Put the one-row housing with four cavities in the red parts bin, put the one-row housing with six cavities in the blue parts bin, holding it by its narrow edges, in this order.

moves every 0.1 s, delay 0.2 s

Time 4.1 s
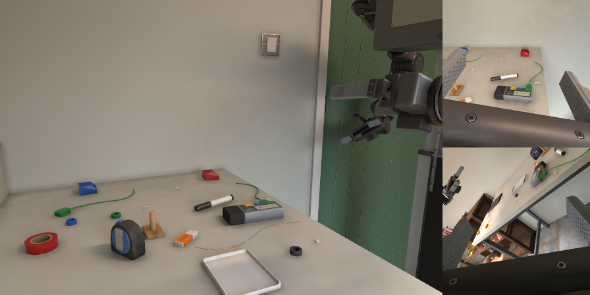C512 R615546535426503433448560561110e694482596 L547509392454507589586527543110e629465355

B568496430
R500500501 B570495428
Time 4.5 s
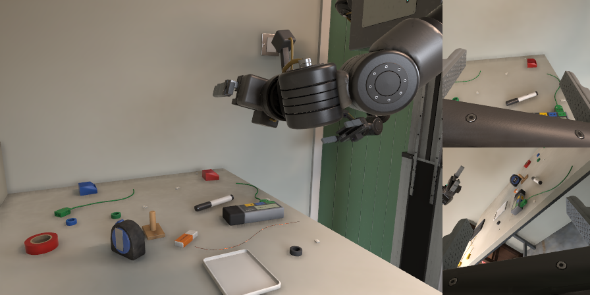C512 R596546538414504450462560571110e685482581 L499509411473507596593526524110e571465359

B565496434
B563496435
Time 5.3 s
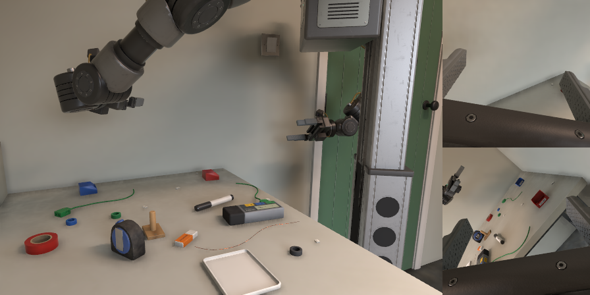C512 R564546554401504486491560580110e664482561 L427509472511507599596526487110e478465394

R502500499 L503498498 B513499488
R501500499
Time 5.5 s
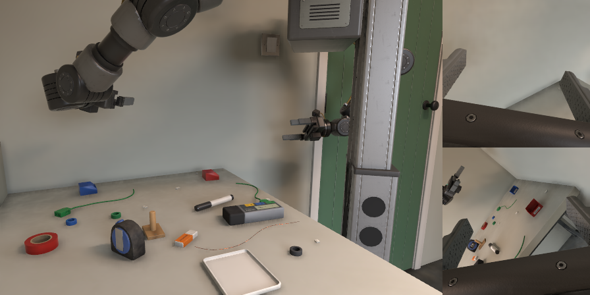C512 R560546556401504490494560580110e661482559 L420509480515507599595526483110e470465399

hold
hold
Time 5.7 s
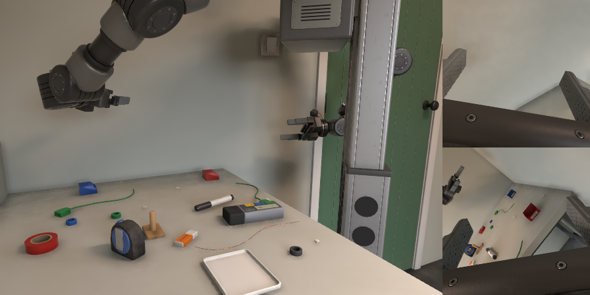C512 R559546557401504491495560580110e660482559 L418509482516507598595526483110e468465399

hold
hold
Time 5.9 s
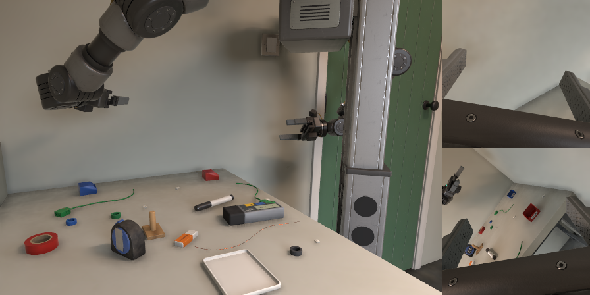C512 R559546556401504491495560580110e660482559 L419509481516507598595526483110e468465399

hold
hold
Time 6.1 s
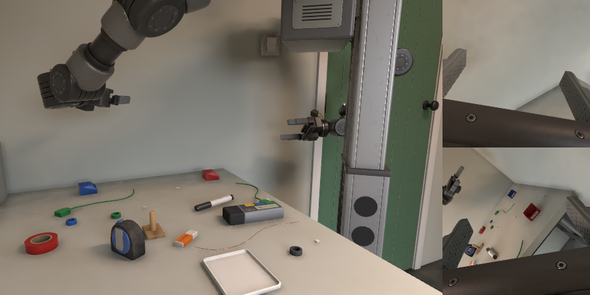C512 R560546556400503491495560580110e660482559 L419509482516507598595527483110e468465399

L501499499
hold
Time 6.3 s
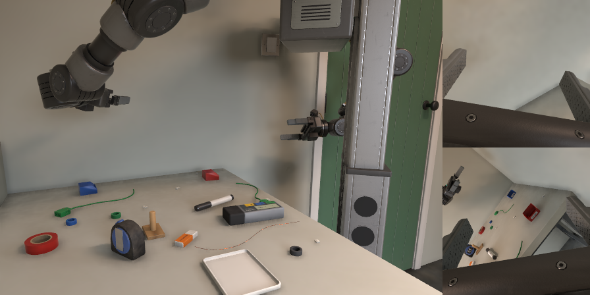C512 R559546557400504491495560580110e660482559 L418509482516507598595526482110e468465400

hold
L508503509496499499460
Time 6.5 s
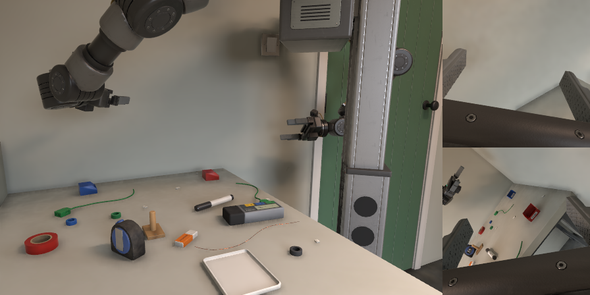C512 R559546557400504491495560580110e661482559 L419509482516507598595526482110e468465399

L518506519492498499460
L527509527489497499460
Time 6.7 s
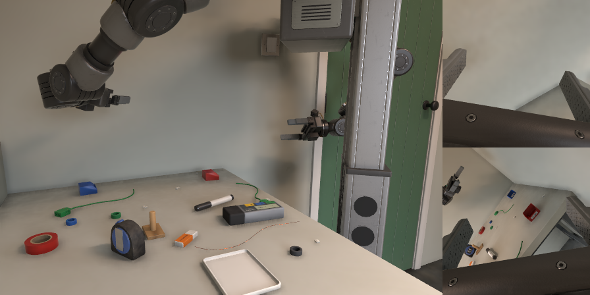C512 R560546557400504491495560580110e661482559 L419509482516508598595526482110e468463399

L534512531486496498460
L537514533484496498460
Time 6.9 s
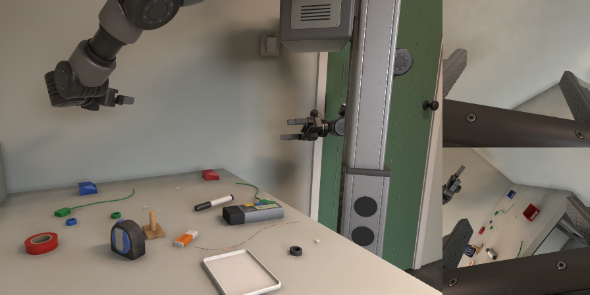C512 R559546557400504491495560580110e661482559 L423511488514514598595524482095e466457397

L537515534484496498460
L537517534484496498463
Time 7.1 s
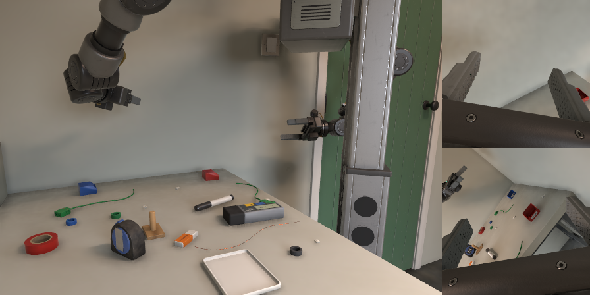C512 R559546557400503491495560580110e661482559 L431513495512524596596520483066e464451397

L536517533484496498500
L535518533484496498500
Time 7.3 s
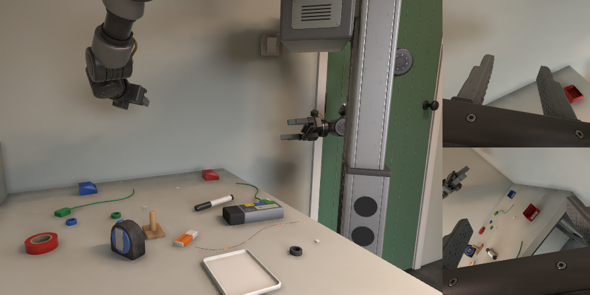C512 R560546557400503491495560580110e661482559 L439517502509535593597517484037e462448399

L535519533484496498500
L535521533484495497500
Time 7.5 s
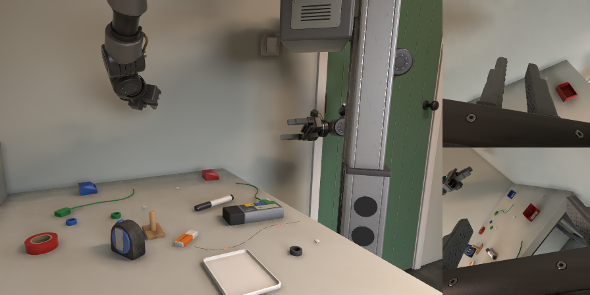C512 R559546557400504491495560580110e661482559 L446521509507545589598513485022e460447404

L534523532484495497500e487500545
L533525532484496498500e488501552
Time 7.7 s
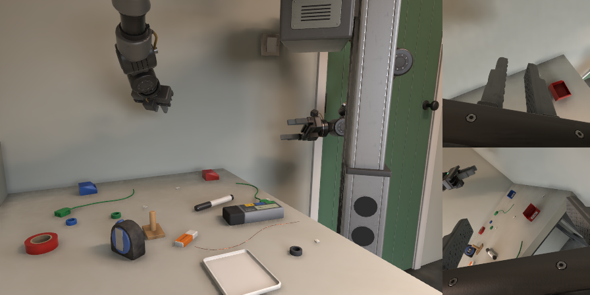C512 R559546557400504491495560580110e661482559 L454525516505555583599510487022e457447411

L531527531485496498500e492506556
L530531529485496498500e496509559
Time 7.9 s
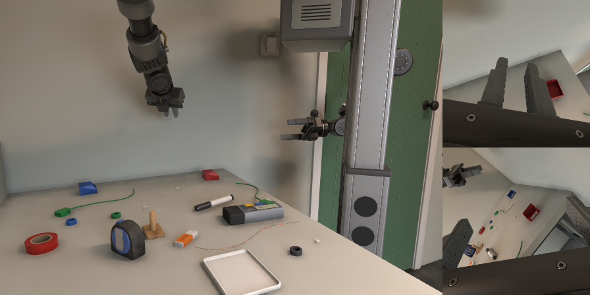C512 R559546557400504491495560580110e661482559 L461530523504564577599506489022e454448422

L527533525485496498500
L521532519487496498500
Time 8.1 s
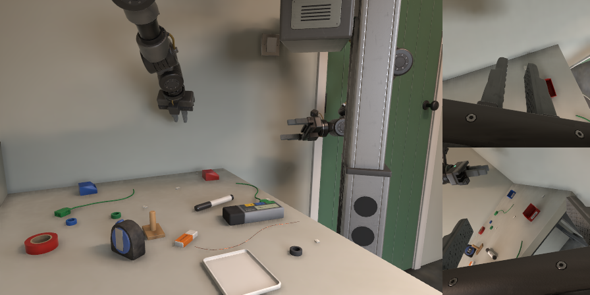C512 R559546557400504491495560580110e661482559 L467536530503572570600504492022e453450434

L514526513490497499500
L507516506494498499500
